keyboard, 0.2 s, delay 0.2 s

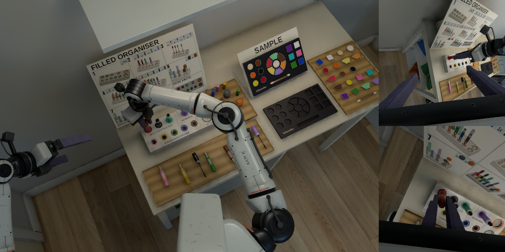R -173 1180 499, -1 100 0, 69 0 73, 18. L -373 1022 344, 46 74 49, 71 -64 30, 128. Base. Camera 1284, -1 92 38, 100 1 0

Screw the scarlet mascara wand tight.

R> d1 f1 e23 x18
